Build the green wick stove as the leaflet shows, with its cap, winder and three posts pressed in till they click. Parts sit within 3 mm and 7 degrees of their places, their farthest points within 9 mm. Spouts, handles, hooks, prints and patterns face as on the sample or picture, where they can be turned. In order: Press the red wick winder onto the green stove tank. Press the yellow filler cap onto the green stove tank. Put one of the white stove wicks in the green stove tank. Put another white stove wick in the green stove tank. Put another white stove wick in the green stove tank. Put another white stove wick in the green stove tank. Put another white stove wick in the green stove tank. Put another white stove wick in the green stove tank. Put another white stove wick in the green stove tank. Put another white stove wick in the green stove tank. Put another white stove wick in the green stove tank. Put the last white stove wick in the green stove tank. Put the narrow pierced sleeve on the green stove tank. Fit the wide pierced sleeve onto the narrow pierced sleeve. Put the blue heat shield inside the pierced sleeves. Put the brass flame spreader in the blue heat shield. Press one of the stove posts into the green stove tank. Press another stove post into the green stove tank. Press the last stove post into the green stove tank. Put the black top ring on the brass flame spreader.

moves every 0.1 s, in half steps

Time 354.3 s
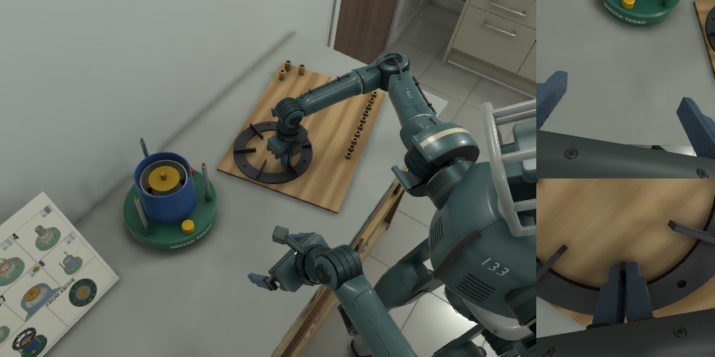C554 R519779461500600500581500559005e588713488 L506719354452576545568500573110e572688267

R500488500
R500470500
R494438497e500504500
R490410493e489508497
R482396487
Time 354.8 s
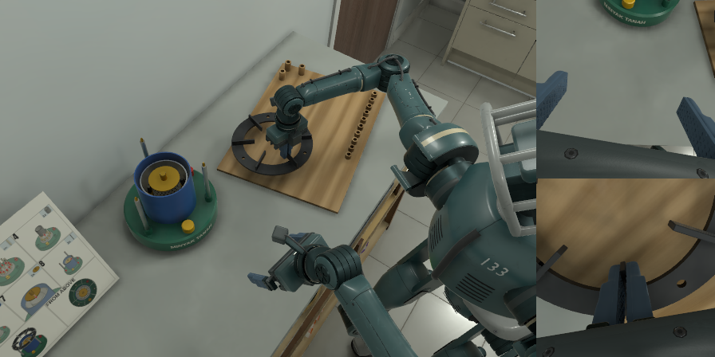C554 R517765460501600500581499559005e588714488 L506719354452576545568500573110e572688267

R474394483
R464396476503492500500
R457400469501486501500
R450406465501482501500
R445412462501482501500
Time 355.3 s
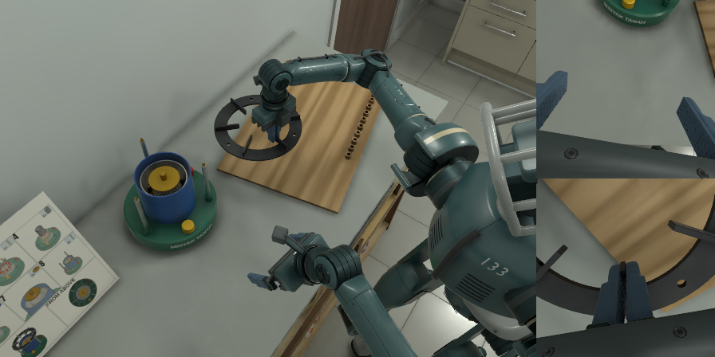C554 R507739453501600500574499567005e573708486 L506719354452576544568500573110e572688267

R439418457501482501500
R435422452500484503500
R430430451501484504500
R426436447503482503500
R420446444501482501500e423450438
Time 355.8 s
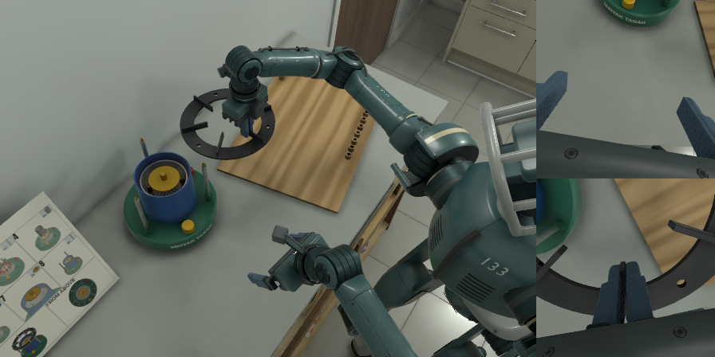C554 R489721440501600500563499578005e551698475 L506719354452576544568500573110e572688267

R418458441500482503500e430450434
R415472441500484503500
R412486438501484504500
R409500436501484504500
R410512437501484504500
